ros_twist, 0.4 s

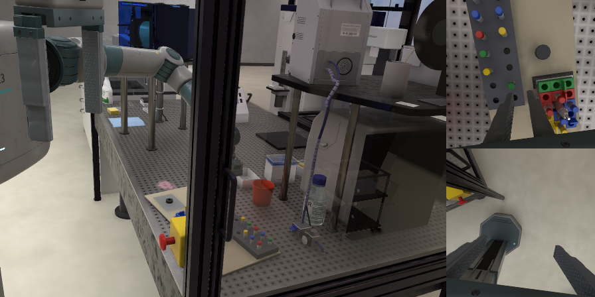R 360 -219 1446, 0 0 -100, 0 -100 0, 128. L 496 502 945, 0 0 -100, -74 -67 1, 25. Base. Camera 623 -692 1597, -11 93 -34, 99 14 7

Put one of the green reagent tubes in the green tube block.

right_twist: {linear: {x: -0.003, y: -0.001, z: 0.001}, angular: {x: 0.00, y: 0.00, z: 0.00}}
right_gripper: {position: 0.128}
left_twist: {linear: {x: 0.020, y: -0.004, z: -0.046}, angular: {x: 0.00, y: 0.00, z: 0.00}}
left_gripper: {position: 0.025}
cmd_vel: {linear: {x: 0.000, y: 0.000}, angular: {z: 0.000}}
